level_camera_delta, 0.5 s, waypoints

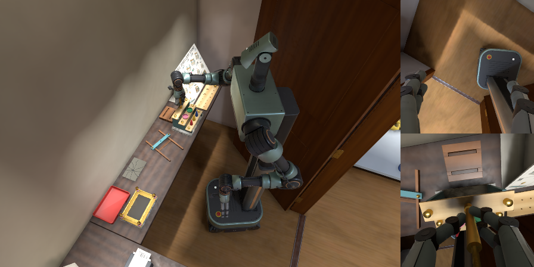R -122 1320 1208, 4 100 3, 48 -4 88, 0, tips 0 -9 145, 12 10 146, -12 4 145. L 143 1440 547, 1 100 -9, -10 9 99, 126, tips 0 75 145, 12 -74 147, -12 -74 147. Base. Camera 1513, 1 81 59, 100 -1 0

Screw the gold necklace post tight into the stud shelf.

R498500502500570500500t500511494i500490496m500495497 L500500500 B500500500
